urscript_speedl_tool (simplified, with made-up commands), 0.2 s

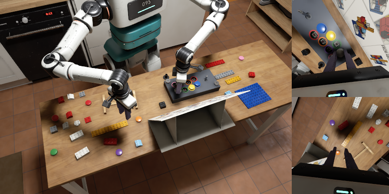R -103 892 501, 0 100 0, -72 0 70, 34. L 173 985 712, 0 100 0, -12 0 -99, 31. Base. Camera 1046, -1 83 55, 100 1 0

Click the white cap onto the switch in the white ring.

right: speedl(in_tool([0.000, 0.000, 0.000, 0.00, 0.00, 0.00]), a=5)
right: rq_move(187)
left: speedl(in_tool([0.001, 0.004, -0.030, 0.00, 0.00, 0.00]), a=5)
left: rq_move(213)
set_base([0.000, 0.000, 0.00])
